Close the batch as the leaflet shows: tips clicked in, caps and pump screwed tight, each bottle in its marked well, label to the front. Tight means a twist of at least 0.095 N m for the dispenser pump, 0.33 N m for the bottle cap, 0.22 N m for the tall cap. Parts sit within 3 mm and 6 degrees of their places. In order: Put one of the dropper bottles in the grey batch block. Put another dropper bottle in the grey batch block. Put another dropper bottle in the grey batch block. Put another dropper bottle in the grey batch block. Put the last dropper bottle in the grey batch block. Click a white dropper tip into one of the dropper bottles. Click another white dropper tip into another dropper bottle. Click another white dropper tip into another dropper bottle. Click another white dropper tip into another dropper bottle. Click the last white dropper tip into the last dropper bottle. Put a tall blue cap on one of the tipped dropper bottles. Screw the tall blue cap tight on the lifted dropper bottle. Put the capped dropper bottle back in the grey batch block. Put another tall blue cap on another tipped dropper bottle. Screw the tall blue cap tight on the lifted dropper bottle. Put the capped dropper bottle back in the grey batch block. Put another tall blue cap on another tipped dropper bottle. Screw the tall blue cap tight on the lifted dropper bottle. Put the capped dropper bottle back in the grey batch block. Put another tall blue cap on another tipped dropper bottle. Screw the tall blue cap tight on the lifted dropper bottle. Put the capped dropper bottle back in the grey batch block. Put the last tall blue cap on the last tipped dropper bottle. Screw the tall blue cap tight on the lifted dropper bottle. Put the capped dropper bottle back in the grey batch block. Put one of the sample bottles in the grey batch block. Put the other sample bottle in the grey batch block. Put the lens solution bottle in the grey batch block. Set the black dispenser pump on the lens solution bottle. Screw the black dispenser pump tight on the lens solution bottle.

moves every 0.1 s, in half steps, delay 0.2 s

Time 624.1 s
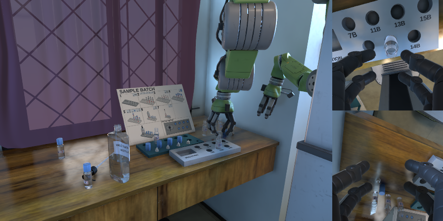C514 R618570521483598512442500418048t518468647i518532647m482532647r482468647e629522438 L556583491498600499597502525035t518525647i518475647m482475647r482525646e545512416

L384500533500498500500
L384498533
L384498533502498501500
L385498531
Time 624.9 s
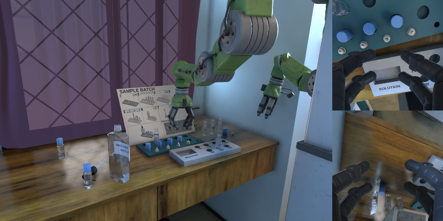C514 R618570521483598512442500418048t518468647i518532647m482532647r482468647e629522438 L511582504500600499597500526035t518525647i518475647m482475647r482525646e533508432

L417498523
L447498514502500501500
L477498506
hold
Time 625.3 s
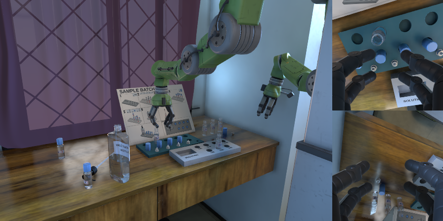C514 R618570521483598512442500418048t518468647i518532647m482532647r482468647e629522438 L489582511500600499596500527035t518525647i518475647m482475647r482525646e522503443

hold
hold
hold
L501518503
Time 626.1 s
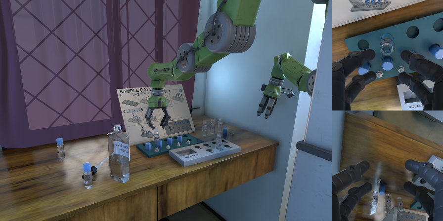C514 R618570521483598512442500418048t518468647i518532647m482532647r482468647e629522438 L486585512500600500596500527035t518525647i518475647m482475647r482525646e520503446

L502506496
hold
Lt500496499i500504499m500503500r500498500
Lt500491499i500510499m500508500r500492500
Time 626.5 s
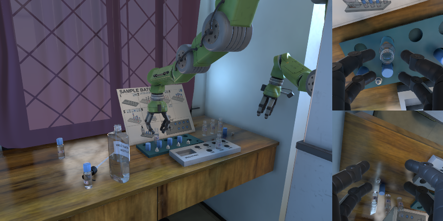C514 R618570521483598512442500418048t518468647i518532647m482532647r482468647e629522438 L486590512500600500596500527035t518525647i518475647m482475647r482525646e519504447

Lt500496500i500503499m500503500r500497500
Lt500496499i500507498m500506498r500494498
Lt500499500i500502500m500502500r500499500
Lt500496501i500503501m500504501r500496501
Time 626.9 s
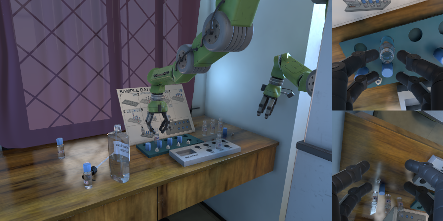C514 R618570521483598512442500418048t518468647i518532647m482532647r482468647e629522438 L486590512500600500596500527022t518519646i518481646m482480647r482520646e519504447

Lt500497501i500502501m500503501r500498501
Lt500496500i500504500m500504500r500496500
Li500504499m500504499r500497499
Lt500494498i500508497m500508497r500492497
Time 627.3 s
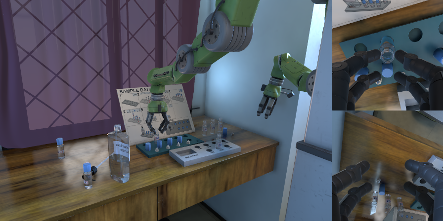C514 R618570521483598512442500418048t518468647i518532647m482532647r482468647e629522438 L486590512500600500596500527017t518516647i518483647m482483647r482517647e519504447

Lt500491496i500513495m500512495r500488495
Lt500491496i500513495m500511495r500489496
L501496498t500491496i500513495m500508497r500492497
L499482497
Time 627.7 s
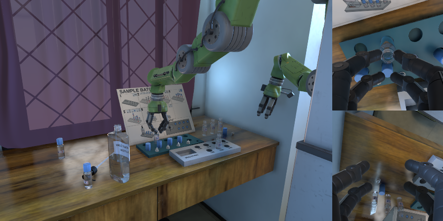C514 R618570521483598512442500418048t518468647i518532647m482532647r482468647e629522438 L486590512500600500596500527013t518514646i518486646m482491644r482510644e519504447

L501464498m500504499r500496499
L508442498
L520424497
L547424498
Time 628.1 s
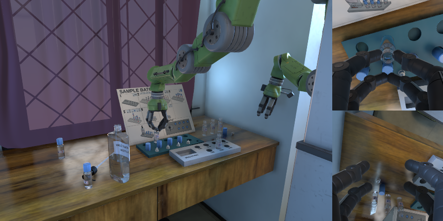C514 R618570521483598512442500418048t518468647i518532647m482532647r482468647e629522438 L486587512500600500596500527012t518514646i518486646m482494643r482507643e520503446

L573438499
L597466498
L608492497
L613510497
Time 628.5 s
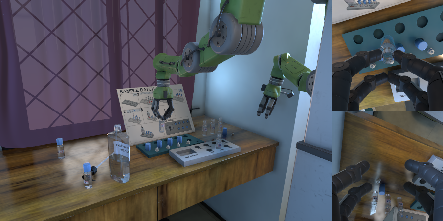C514 R618570521483598512442500418048t518468647i518532647m482532647r482468647e629522438 L495573512500600501596500527012t518514646i518486646m482494643r482507643e525502441

L614514500
L612514499
L613514497
L611512496
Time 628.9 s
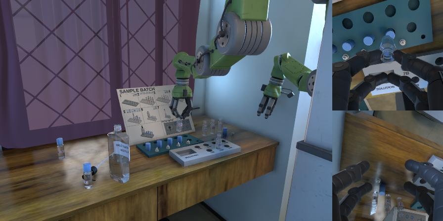C514 R618570521483598512442500418048t518468647i518532647m482532647r482468647e629522438 L518573513499600500596501527012t518514646i518486646m482494643r482507643e535505437

L613512497
L611514496
L611514496
L610514498
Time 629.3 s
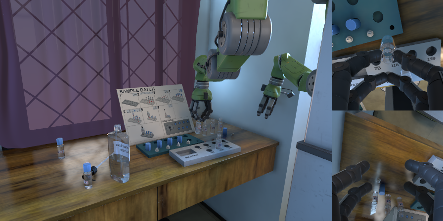C514 R618570521483598512442500418048t518468647i518532647m482532647r482468647e629522438 L541576513499600500596501527012t518514646i518486646m482494643r482507643e542507436

L606514498e535492512
L576518498e526492512
L542520498e514500508
L515516497
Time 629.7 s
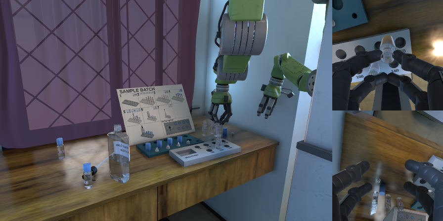C514 R618570521483598512442500418048t518468647i518532647m482532647r482468647e629522438 L564579513499600500596501527012t518514646i518486646m482494643r482507643e550507438

hold
hold
L499498497
hold
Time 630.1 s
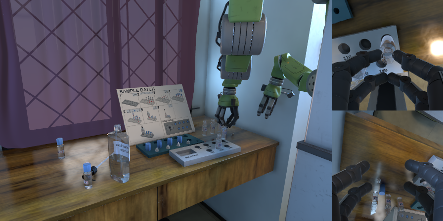C514 R618570521483598512442500418048t518468647i518532647m482532647r482468647e629522438 L570582513500600500596500527012t518514646i518486646m482494643r482507643e552508439

hold
hold
hold
hold
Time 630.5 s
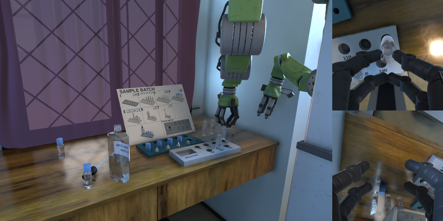C514 R618570521483598512442500418048t518468647i518532647m482532647r482468647e629522438 L570582513500600500596500527012t518514646i518486646m482494643r482507643e552508439

hold
L497512496502500501500
L497526496505500503500
L500532496
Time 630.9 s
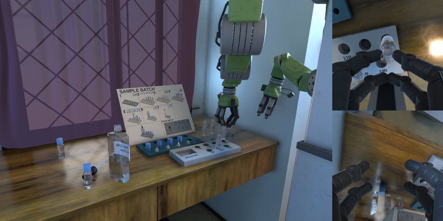C514 R618570521483598512442500418048t518468647i518532647m482532647r482468647e629522438 L570582513500600500596500527012t518514646i518486646m482494643r482507643e552508439

L499528497
L499518497
hold
hold
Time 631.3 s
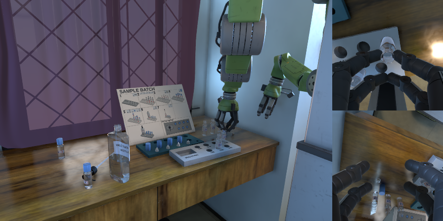C514 R618570521483598512442500418048t518468647i518532647m482532647r482468647e629522438 L570588513499600502596501527012t518514646i518486646m482494643r482507643e552509438

hold
R483502514498500499500t500505500i500495500m500495500r500505500 Lt500496499i500507498m500502499r500498499
R466508534497502496500 Lt500499500i500501500m500501500r500499500
R449514557496504495500t500505500i500495500m500495500r500505500 Lt500501500i500499500m500499500r500501500
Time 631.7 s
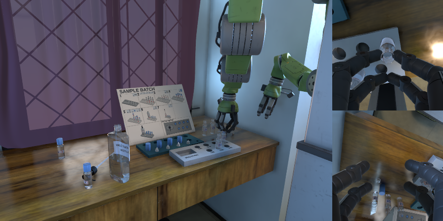C514 R618570521483598512442500418048t518468647i518532647m482532647r482468647e629522438 L570589513499600502596501527012t518514646i518486646m482494643r482507643e552510438

R435516570494506494500t500501500i500499500m500499500r500501500 Lt500501500i500498500m500498500r500502500
R429518577495506493500t500509498i500488497m500488497r500512497 Lt500502500i500498500m500497500r500503500
R426518578497504494500t500502500i500498500m500498500r500502500 L499496497t500503500i500497500m500497500r500503500
R429516577497504494500t500507498i500490498m500490498r500510498 L499482497t500509500i500492500m500488502r500512502
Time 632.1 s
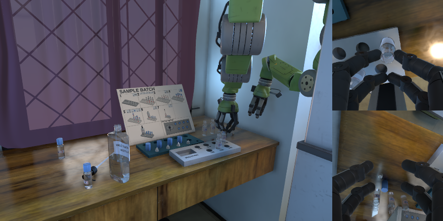C514 R609573532487599509440499420038t518473647i518528647m482527647r482473647e629523451 L570589513499600502596501527015t518515646i518484646m482493644r482508644e552510438

R429514577497506494500t500497501i500503501m500503501r500497501 L496468495501498498500m500486502r500513502
R429516577497506494500i500503501m500503501r500497501 L484462487501486498500m500487502r500512502
R427518577497506494500 L465464477500472496500r500507501
R427518577497506494500 L436472463501454494500t500501500m500496501r500504501
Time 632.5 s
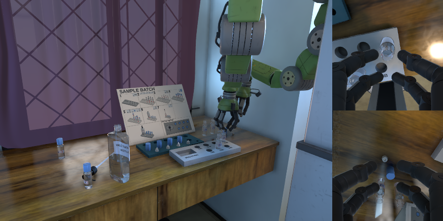C514 R594577549493600505437499422026t518479645i518520645m482520645r482480645e622521472 L570586513499600503596500527029t518523647i518478646m482483645r482517645e552509437

R430516576497504494500 L411480450501440494500
R442512562498504495500 L400484441500434491500
R457506545499504497500 L398482441499432490500m500499500r500501500
R479502523 L398484441497430489500
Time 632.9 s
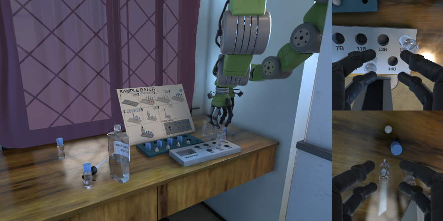C514 R579582565498600501435499424034t518475647i518525646m482525646r482475647e610511494 L558580506502600504584496554034t518525646i518475647m482476646r482524646e546511427

L398484441496430491500
R502500496 L399484439496430491500
L398482441494430490500
L397484442493432487500
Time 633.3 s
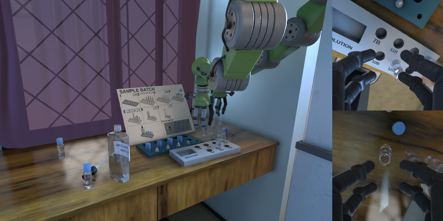C514 R573583571500600499433500426034t518475647i518525647m482525647r482475647e604503503 L537576494508599506547491588034t518525647i518475647m482475646r482525646e541513413

L397486442493432487500
R500498500 L397484442491432488500
L401484444491434488500
L416486453491444491500
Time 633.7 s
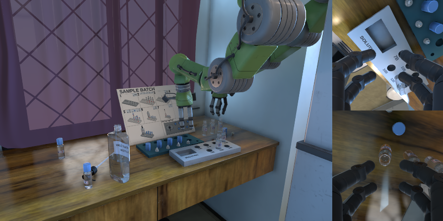C514 R573583571500600500433500426034t518475647i518525647m482525647r482475647e605503502 L516573482514599508500492600034t518525647i518475647m482475646r482525646e540513407

L438490462492458493500
L465494477493476496500
L487498491496490498500
hold
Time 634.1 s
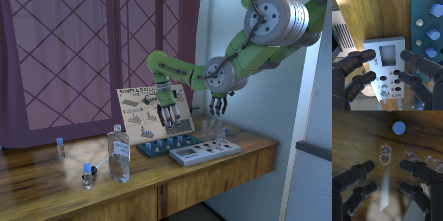C514 R573583571500600500433500426034t518475647i518525647m482525647r482475647e605503502 L499570472518598509460499592034t518525647i518475647m482475646r482525646e537512407

hold
hold
hold
R502498496
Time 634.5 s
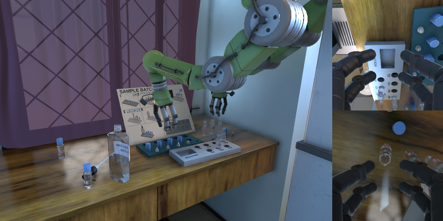C514 R573583571500600500433500426034t518475647i518525647m482525647r482475647e605503502 L497570471519598509456500590034t518525647i518475647m482475646r482525646e536512408

R503496495
hold
hold
hold
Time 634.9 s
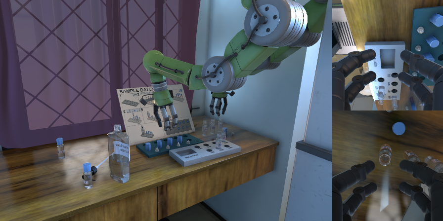C514 R573583571500600500433500426034t518475647i518525647m482525647r482475647e605504502 L497570471519598509456500590034t518525647i518475647m482475646r482525646e536512408

R503516504
R503534506e490470527
R503538504e489466528
R502532501t500503500i500497500m500497500r500503500e490474522
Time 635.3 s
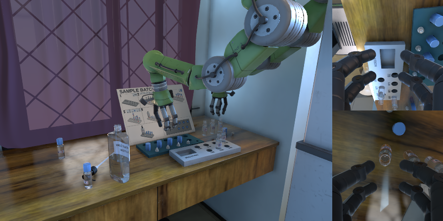C514 R573584571500600500433500425034t518475647i518525647m482525647r482475647e605503503 L497570471519598509456500590034t518525647i518475647m482475646r482525646e536512408

R502520496t500508500i500492500m500492500r500508500e493488512
Rt500504500i500497500m500497500r500503500e497496505
Rt500505498i500493498m500493498r500507498
Rt500502500i500498500m500498500r500502500
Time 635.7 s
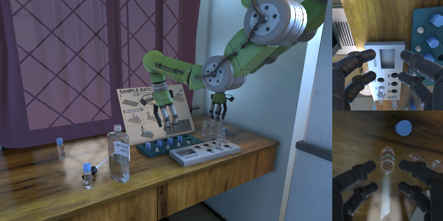C514 R573591572500600500433500426028t518478647i518522647m482522647r482478647e603498507 L497570472519598509456500590034t518525647i518475647m482475646r482525646e536512408

Rt500504500i500496500m500496500r500504500
Ri500497501m500497501r500503501
Rt500504500i500496500m500496500r500504500
Rt500502499i500496499m500496499r500504499
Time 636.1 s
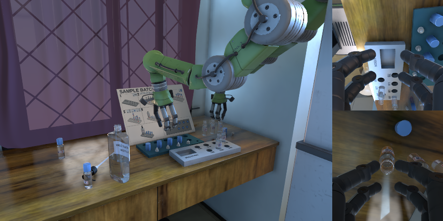C514 R573591572500600500433500426019t518483646i518518646m482518646r482482646e603498507 L497570471519598509456500590034t518525647i518475647m482475646r482525646e536512408

Rt500506498i500491497m500492497r500508497
R502494496t500508497i500487495m500488495r500512495
R501478498m500490496r500510496e501508494
R501454498t500509497i500488495e506518485
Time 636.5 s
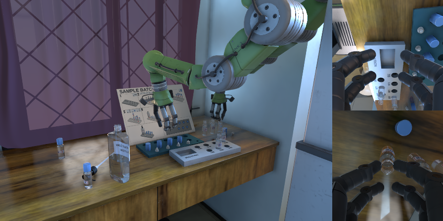C514 R573591572500600500433500426014t518485646i518515646m482512645r482488645e603498507 L497570472519598509456500590034t518525647i518475647m482475646r482525646e536512408

R499422493e509524475
R496400482
R482402458498502499500i500488495
R467422430
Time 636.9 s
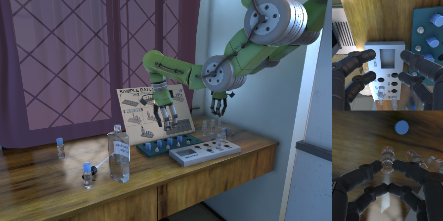C514 R573582572499600500433500426012t518486646i518514646m482506643r482494643e605502503 L497570472519598509456500590034t518525647i518475647m482475646r482525646e536512408

R454456407
R448486395498502499500
R444504388
R444510388
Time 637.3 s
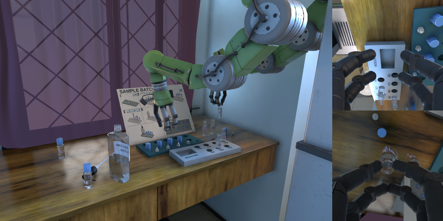C514 R567566559499600501433500426012t518486646i518514646m482506643r482494643e605508491 L497570471519598509456500590034t518525647i518475647m482475646r482525646e536511408

R446512389
R446512389498502499500
R447510387
R448512390
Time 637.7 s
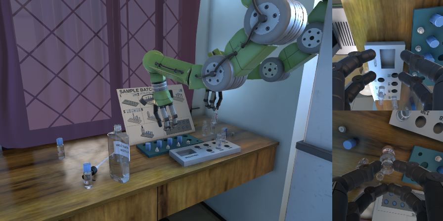C514 R556568537500600501432500427012t518486646i518514646m482506643r482494643e605514477 L497570471519598509457500590034t518525647i518475647m482475646r482525646e536511408

R452526399
R461544413
R476556444499502502500
R489558474
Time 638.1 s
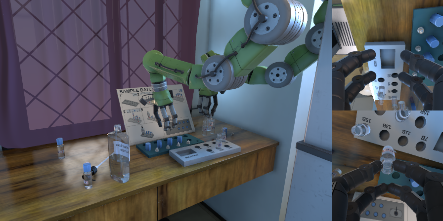C514 R545571514501600501431501428012t518486646i518514646m482506643r482494643e605518467 L497570471519598509457500590034t518525647i518475647m482475646r482525646e536511408

R498538492
hold
hold
R503498499
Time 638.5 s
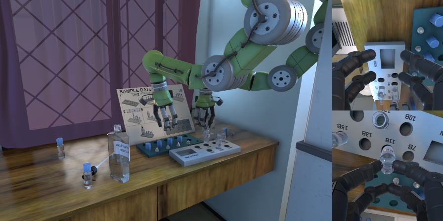C514 R542582507501600500430501428012t518486646i518514646m482506643r482494643e606520464 L497570471519598509456500590034t518525647i518475647m482475646r482525646e536511408

hold
hold
R502500501
hold
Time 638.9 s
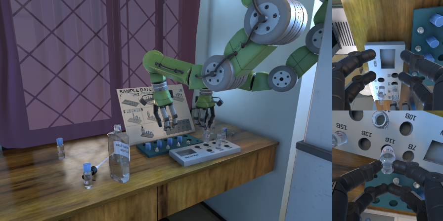C514 R542582507500600500430500428012t518486646i518514646m482506643r482494643e606520463 L497570471519598509456500590034t518525647i518475647m482475646r482525646e536511408

hold
hold
R503512499e497514501 Le500510500
R503524499501500498500
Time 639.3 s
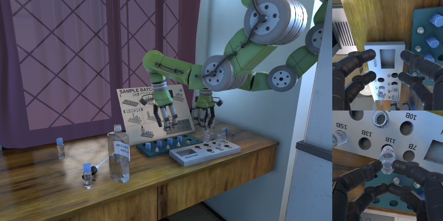C514 R542582507500600500430500428012t518486646i518514646m482506643r482494643e606520464 L497570471519598509456500590034t518525647i518475647m482475646r482525646e536511408

R504530497
R500524500
R503518499
R503506499
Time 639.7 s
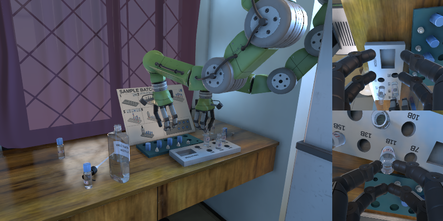C514 R542586507501600501430501428012t518486646i518514646m482506643r482494643e606522464 L497570471519598509457500590034t518525647i518475647m482475646r482525646e536513408

hold
hold
hold
hold
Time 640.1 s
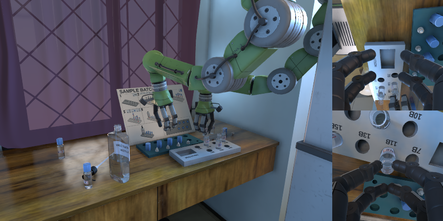C514 R542589507501600501430501428012t518486646i518514646m482506643r482494643e606523464 L497570471519598509457500590034t518525647i518475647m482475646r482525646e536513408

Rt500505498i500493498m500498499r500502499
Rt500501500i500499500m500499500r500501500
Rt500499500i500501500m500501500r500499500
Rt500498500i500501500m500502500r500498500
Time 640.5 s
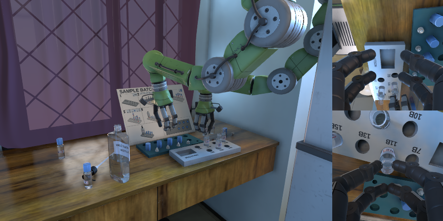C514 R542589507501600501430501428012t518486646i518514646m482506643r482494643e606523464 L497570471519598509456500590034t518525647i518475647m482475646r482525646e536513408

Rt500498500i500502500m500503500r500497500
Rt500497500i500503500m500503500r500497500
Rt500492500i500508500m500511502r500489502
Ri500508500m500513502r500487502
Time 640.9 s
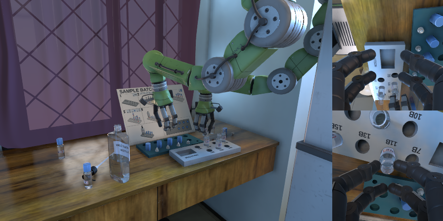C514 R542589507501600501430501428016t518484647i518516646m482508643r482492643e606523464 L497570471519598509456500590034t518525647i518475647m482475646r482525646e536513408

Rt500494500m500512502r500488502
Rm500508502r500492502
hold
Rm500503501r500497501
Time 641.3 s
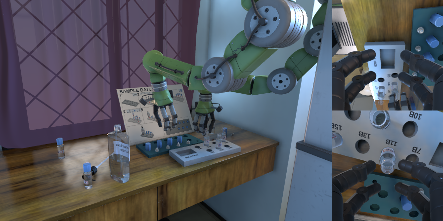C514 R542589507501600501430501428031t518476647i518524647m482520645r482480645e606523464 L497570471519598509456500590034t518525647i518475647m482475646r482525646e536513408

hold
hold
hold
hold
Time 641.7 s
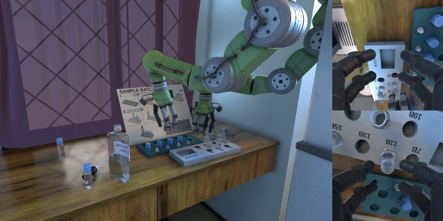C514 R542589507501600501430501428034t518475647i518525647m482524647r482476647e606523464 L497570471519598509456500590034t518525647i518475647m482475646r482525646e536513408

R501492498
R501476498
R502466508
R506466526500498500500
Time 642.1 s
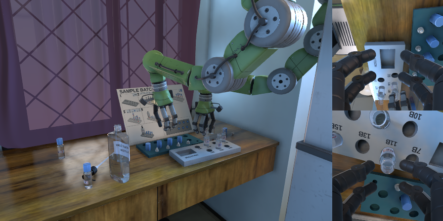C514 R542588507501600501430501428034t518475647i518525647m482525647r482475647e606523464 L497570471519598509456500590034t518525647i518475647m482475646r482525646e536513408

R508474552
R513488582500496500500
R516500606500494500500
R517502616500494500500
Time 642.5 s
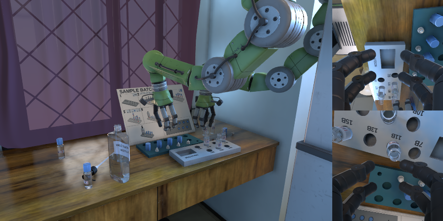C514 R543582512500600501431501427034t518475647i518525647m482525647r482475647e604521466 L497570471519598509456500590034t518525647i518475647m482475646r482525646e536513408

R519500617500494500500
R520500615499494502500
R517500604
R514498585502496501500
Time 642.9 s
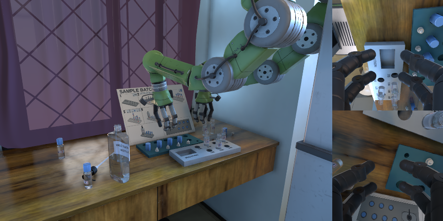C514 R545582536501600500434500425034t518475647i518525647m482525647r482475647e598515480 L497570472519598509456500590034t518525647i518475647m482475646r482525646e536513408

R510498558
R506498526
hold
hold
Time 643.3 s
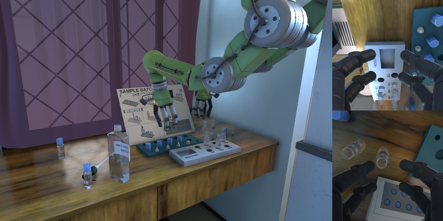C514 R548583554500600499436499423034t518475647i518525647m482525647r482475647e594505494 L497570472519598509456500590034t518525647i518475647m482475646r482525646e536513408

hold
hold
R501516503
R499534506
